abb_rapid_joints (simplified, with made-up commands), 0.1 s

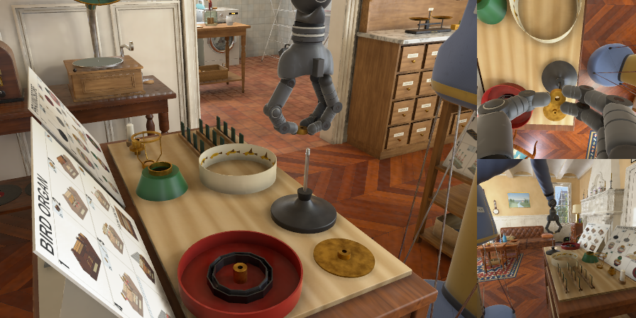R joints 112 14 -112 106 -69 16 -4, 701 57 204, 1 0 -100, -100 -7 -1, 16, tips 0 -21 158, 15 18 160, -15 17 160. Torso joints 737. Camera 1069 731 493, -30 -86 -42, -94 33 0
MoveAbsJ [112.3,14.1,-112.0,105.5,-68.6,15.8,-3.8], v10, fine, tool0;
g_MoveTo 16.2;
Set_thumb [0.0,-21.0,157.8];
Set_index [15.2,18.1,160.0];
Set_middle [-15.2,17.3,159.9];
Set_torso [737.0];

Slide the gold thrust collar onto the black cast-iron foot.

MoveAbsJ [112.5,12.7,-111.3,105.4,-68.7,16.5,-4.7], v150, fine, tool0;
g_MoveTo 1.6;
Set_thumb [0.0,-18.0,157.8];
Set_index [15.2,13.5,157.5];
Set_middle [-15.2,13.9,158.3];
